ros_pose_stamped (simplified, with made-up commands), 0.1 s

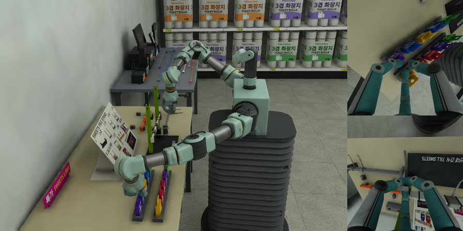R 463 -133 192, 3 -21 -98, 45 88 -17, 7, tips 0 -6 145, 5 3 145, -19 11 146. L 496 558 132, 3 -49 -87, 5 -87 49, 15, tips 0 16 146, 13 -7 146, -13 -8 146. Base. Camera 128 1670 1052, 16 -89 -44, -99 -16 -3
right_pose: {position: {x: 0.4625, y: -0.1331, z: 0.1921}, orientation: {x: 0.228, y: 0.968, z: -0.098, w: 0.039}}
right_gripper: {position: 0.0069}
right_thumb: {thumb_x: 0.0000, thumb_y: -0.0064, thumb_z: 0.1452}
right_index: {index_x: 0.0052, index_y: 0.0026, index_z: 0.1453}
right_middle: {middle_x: -0.0192, middle_y: 0.0112, middle_z: 0.1458}
left_pose: {position: {x: 0.4961, y: 0.5580, z: 0.1319}, orientation: {x: 0.967, y: 0.030, z: 0.008, w: 0.252}}
left_gripper: {position: 0.0148}
left_thumb: {thumb_x: 0.0000, thumb_y: 0.0156, thumb_z: 0.1465}
left_index: {index_x: 0.0133, index_y: -0.0074, index_z: 0.1464}
left_middle: {middle_x: -0.0134, middle_y: -0.0075, middle_z: 0.1464}
base: {forward: 0.0000, left: 0.0000, turn_left: 0.000}

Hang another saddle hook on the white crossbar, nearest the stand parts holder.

right_pose: {position: {x: 0.4939, y: -0.0861, z: 0.2084}, orientation: {x: 0.228, y: 0.968, z: -0.096, w: 0.039}}
right_gripper: {position: 0.0102}
right_thumb: {thumb_x: 0.0000, thumb_y: 0.0115, thumb_z: 0.1340}
right_index: {index_x: -0.0176, index_y: -0.0104, index_z: 0.1264}
right_middle: {middle_x: 0.0058, middle_y: -0.0036, middle_z: 0.1308}
left_pose: {position: {x: 0.4962, y: 0.5582, z: 0.1319}, orientation: {x: 0.967, y: 0.030, z: 0.008, w: 0.252}}
left_gripper: {position: 0.0152}
left_thumb: {thumb_x: 0.0000, thumb_y: 0.0157, thumb_z: 0.1465}
left_index: {index_x: 0.0135, index_y: -0.0077, index_z: 0.1466}
left_middle: {middle_x: -0.0136, middle_y: -0.0078, middle_z: 0.1465}
base: {forward: -0.0001, left: -0.0001, turn_left: 0.000}
